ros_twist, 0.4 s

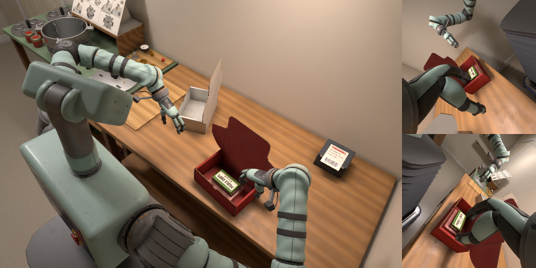R 384 -229 204, 1 8 -100, 9 99 8, 43, tips 12 11 104, 18 67 106, 3 67 105. L 387 143 203, 1 -9 -100, -8 99 -9, 66, tips 12 0 104, 18 -78 106, 3 -79 105. Base. Camera -94 -440 1005, 49 45 -75, 70 -71 4

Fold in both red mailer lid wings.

right_twist: {linear: {x: -0.005, y: -0.004, z: 0.000}, angular: {x: 0.00, y: 0.00, z: 0.00}}
right_gripper: {position: 0.044}
right_thumb: {thumb_x: 0.000, thumb_y: 0.000, thumb_z: 0.000}
right_index: {index_x: 0.000, index_y: 0.000, index_z: 0.000}
right_middle: {middle_x: 0.000, middle_y: 0.000, middle_z: 0.000}
left_twist: {linear: {x: -0.005, y: -0.005, z: 0.003}, angular: {x: 0.00, y: 0.00, z: 0.00}}
left_gripper: {position: 0.067}
left_thumb: {thumb_x: 0.000, thumb_y: 0.000, thumb_z: 0.000}
left_index: {index_x: 0.000, index_y: 0.000, index_z: 0.000}
left_middle: {middle_x: 0.000, middle_y: 0.000, middle_z: 0.000}
cmd_vel: {linear: {x: -0.080, y: -0.110}, angular: {z: -0.115}}
